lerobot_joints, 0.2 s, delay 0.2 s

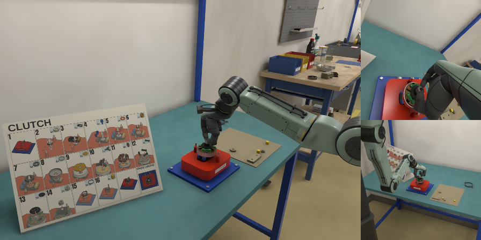R joints -26 8 98 -23 -76 41, 592 178 121, 0 1 -100, 97 -25 0, 6, tips 22 38 128, 24 72 131, 8 54 76, -13 51 68. Torso joints 841. Base. Camera -148 694 587, 81 -43 -39, -46 -89 3
{"j1.pos": -26.0, "j2.pos": 7.7, "j3.pos": 97.5, "j4.pos": -23.5, "j5.pos": -76.5, "j6.pos": 40.5, "grip.pos": 5, "thumb_x.pos": 21.8, "thumb_y.pos": 38.0, "thumb_z.pos": 128.1, "index_x.pos": 24.1, "index_y.pos": 71.7, "index_z.pos": 130.8, "middle_x.pos": 8.1, "middle_y.pos": 54.3, "middle_z.pos": 75.7, "ring_x.pos": -13.4, "ring_y.pos": 51.4, "ring_z.pos": 67.6, "t1.pos": 841.1, "forward.pos": 0.0, "left.pos": 0.0, "turn_left.pos": 0.0}

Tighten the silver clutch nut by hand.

{"j1.pos": -32.1, "j2.pos": 16.0, "j3.pos": 86.3, "j4.pos": -36.6, "j5.pos": -94.5, "j6.pos": 75.8, "grip.pos": 0, "thumb_x.pos": 22.9, "thumb_y.pos": 46.9, "thumb_z.pos": 124.2, "index_x.pos": 25.9, "index_y.pos": 61.9, "index_z.pos": 125.8, "middle_x.pos": 8.1, "middle_y.pos": 53.5, "middle_z.pos": 76.2, "ring_x.pos": -13.3, "ring_y.pos": 50.5, "ring_z.pos": 68.2, "t1.pos": 841.1, "forward.pos": 0.0, "left.pos": 0.0, "turn_left.pos": 0.0}
